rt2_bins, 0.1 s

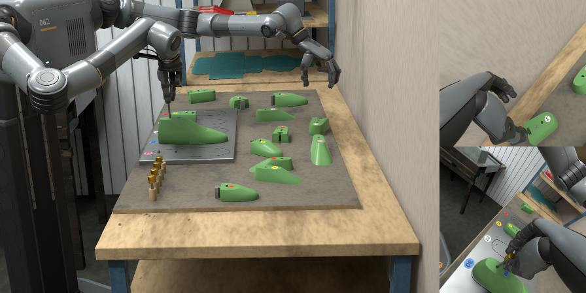R 383 138 167, -3 3 -100, -50 86 4, 8, tips 17 34 124, 25 60 125, 6 57 124, -14 43 57. L 720 454 169, 0 0 -100, -97 -22 0, 60, tips 16 -9 123, 27 -85 125, 6 -85 124, -13 -40 66. Base. Camera 1510 -1319 634, -52 79 -32, 84 53 -4

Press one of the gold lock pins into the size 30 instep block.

0 128 128 127 128 128 128 255 128 128 128 128 128 128 128 128 128 128 128 128 128 128 128 128 128 128 97 128 128 128 128 128 128 128 128 128 128 128 128 128 128 128
